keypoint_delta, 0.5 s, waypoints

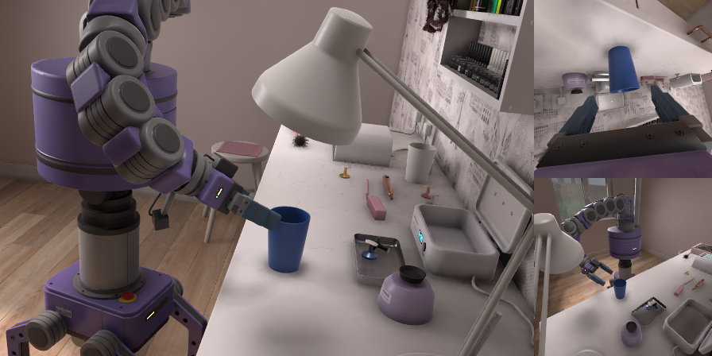R 10 339 785, 74 52 43, -51 1 86, 94. Base. Camera 463, 3 34 94, 100 -9 0

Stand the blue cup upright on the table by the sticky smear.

R499497500499500501499500501 B500500500
